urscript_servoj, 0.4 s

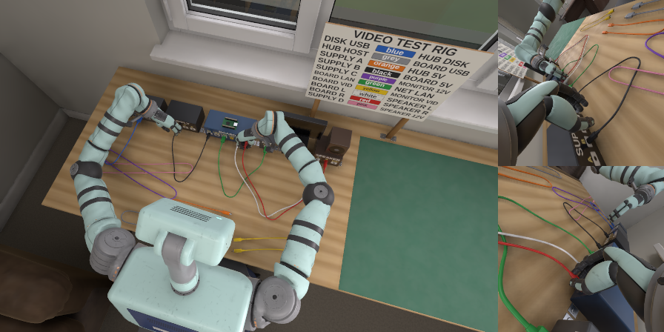R joints 105 37 -76 61 -79 77 100, 635 1 794, -1 0 -100, -12 99 0, 5, tips 15 31 104, 21 49 106, 5 49 106. L joints 71 65 -24 82 143 -113 -25, 596 279 850, 6 0 -100, 2 100 0, 20, tips 13 -23 105, 20 -56 105, 5 -56 106. Torso joints 89. Base. Camera 168 -156 1792, 36 11 -93, 27 -96 -1
servoj([1.8310, 0.6469, -1.3265, 1.0656, -1.3813, 1.3383, 1.7451]) # right
rq_move(238) # right
set_thumb([0.015, 0.031, 0.104]) # right
set_index([0.021, 0.049, 0.106]) # right
set_middle([0.005, 0.049, 0.106]) # right
servoj([1.2394, 1.1398, -0.4144, 1.4246, 2.4978, -1.9730, -0.4331]) # left
rq_move(190) # left
set_thumb([0.013, -0.023, 0.105]) # left
set_index([0.020, -0.056, 0.105]) # left
set_middle([0.005, -0.056, 0.106]) # left
set_torso([0.089])
set_base([0.000, 0.000, 0.0000])

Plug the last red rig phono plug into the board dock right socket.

servoj([1.8307, 0.6462, -1.3267, 1.0641, -1.3815, 1.3377, 1.7456]) # right
rq_move(181) # right
set_thumb([0.012, 0.022, 0.105]) # right
set_index([0.020, 0.057, 0.105]) # right
set_middle([0.005, 0.057, 0.105]) # right
servoj([1.2382, 1.1402, -0.4142, 1.4250, 2.4978, -1.9730, -0.4338]) # left
rq_move(189) # left
set_index([0.021, -0.056, 0.105]) # left
set_middle([0.005, -0.056, 0.105]) # left
set_base([0.000, 0.000, -0.0002])
